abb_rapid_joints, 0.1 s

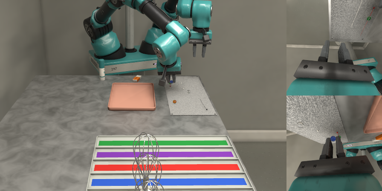R joints -12 58 65 7 78 44, 693 -76 50, -37 37 -85, -54 -83 -12, 13. L joints -22 41 94 -23 56 7, 644 82 127, -1 0 -100, -49 -87 0, 28. Camera 1882 -696 559, -84 35 -41, 38 93 1
T_ROB_R: MoveAbsJ [-11.8,57.8,65.3,7.5,77.9,43.7], vmax, fine, tool0;
T_ROB_R: g_MoveTo 12.7;
T_ROB_L: MoveAbsJ [-21.7,40.7,94.1,-22.7,55.5,7.4], vmax, fine, tool0;
T_ROB_L: g_MoveTo 27.8;

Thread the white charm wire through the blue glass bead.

T_ROB_R: MoveAbsJ [-10.3,56.0,67.2,11.9,76.8,33.5], vmax, fine, tool0;
T_ROB_R: g_MoveTo 0.4;
T_ROB_L: MoveAbsJ [-22.1,42.1,93.5,-22.8,55.0,8.1], vmax, fine, tool0;
